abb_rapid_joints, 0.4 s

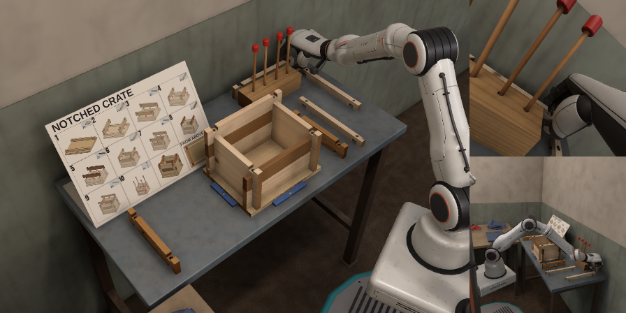R joints 43 41 88 109 28 -136, 731 -475 833, 43 -15 -89, 84 -30 46, 17, tips 21 46 176, 34 85 178, 9 84 178, -14 57 94, -30 55 85. Torso joints 401. Base. Camera 133 920 1925, 35 -60 -72, -87 -50 0
MoveAbsJ [43.3,40.9,87.9,109.4,27.6,-136.2], vmax, fine, tool0;
g_MoveTo 16.8;
Set_thumb [21.3,46.2,176.4];
Set_index [33.7,84.8,177.9];
Set_middle [9.2,83.8,178.0];
Set_ring [-14.0,57.1,93.8];
Set_little [-30.1,55.3,84.5];
Set_torso [400.6];
Set_base [0.0,0.0,0.0];

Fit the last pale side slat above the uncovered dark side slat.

g_MoveTo 9.0;
Set_thumb [21.7,53.8,174.3];
Set_index [33.3,78.7,176.7];
Set_middle [8.6,80.7,176.4];
Set_ring [-14.1,57.1,92.4];
Set_little [-29.9,55.7,82.9];
Set_base [0.1,0.0,0.0];
